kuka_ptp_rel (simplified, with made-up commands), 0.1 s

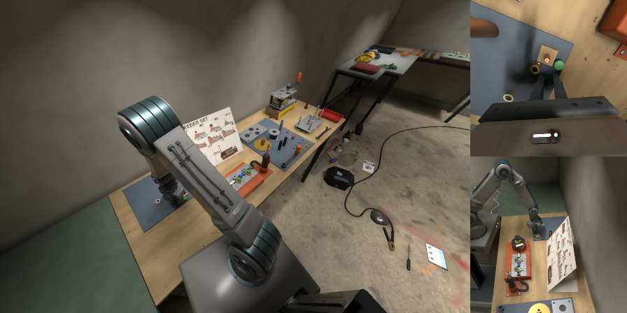R joints -24 41 -4 119 7 20 68, 465 151 29, 0 0 -100, -81 -59 0, 19. Torso joints 594. Base. Camera -9 108 765, 57 -36 -73, -54 -84 0

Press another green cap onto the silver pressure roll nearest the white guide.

PTP_REL {A1 1.22, A2 -2.00, A3 0.18, A4 0.64, A5 -0.82, A6 1.29, A7 -1.84}
GRIP(7.4)
